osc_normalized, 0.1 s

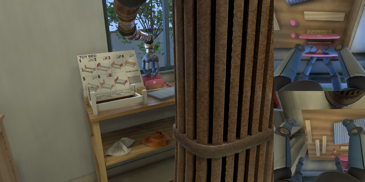R 518 -398 943, 0 0 -100, 73 68 0, 195, tips 0 -110 179, 109 0 179, 0 109 179, -109 0 179. L 804 -164 866, 0 0 -100, -70 72 0, 33, tips 0 26 179, 27 0 179, 2 -26 179, -27 2 179. Base. Camera -561 496 1144, 90 -34 -26, -38 -92 -8

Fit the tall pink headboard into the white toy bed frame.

[0.000, 0.000, 0.000, 0.000, 0.000, 0.000, -1.00, 0.000, 0.000, 0.000, 0.000, 0.000, 0.000, 0.000, 0.000, 0.000, 0.000, 0.000, 0.000, 0.000, 0.000, 0.000, 0.000, 0.000, 0.000, 0.74, 0.000, -0.016, -0.003, -0.013, 0.000, 0.002, -0.002, 0.012, -0.003, 0.018, 0.001, -0.006, 0.000, 0.000, 0.000]
